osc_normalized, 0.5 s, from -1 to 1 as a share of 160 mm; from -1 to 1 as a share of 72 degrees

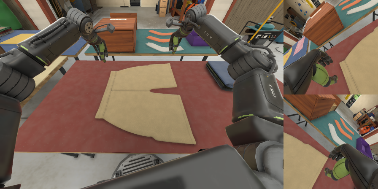R 649 -364 951, 0 1 -100, 99 -14 0, 36, tips 16 24 123, 21 74 125, 4 77 125, -12 78 122, -27 80 109. L 668 65 949, -1 0 -100, -99 13 1, 44, tips 15 -18 124, 21 -76 126, 4 -78 125, -12 -78 122, -28 -80 109. Base. Head -14 50. Camera 98 -20 1242, 62 -15 -77, -24 -97 0

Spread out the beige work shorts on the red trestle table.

[0.291, -0.124, -0.390, -0.003, -0.001, -0.048, 0.05, -0.007, -0.041, 0.008, 0.000, 0.020, 0.007, 0.000, 0.003, 0.006, 0.000, 0.000, 0.000, 0.000, 0.000, 0.000, 0.232, -0.093, -0.375, 0.000, -0.003, -0.050, 0.05, 0.000, 0.000, 0.000, 0.000, 0.000, 0.000, 0.000, 0.000, 0.000, 0.000, 0.000, 0.000, 0.000, 0.000, 0.000, 0.000, 0.000, 0.000, 0.000, 0.000]
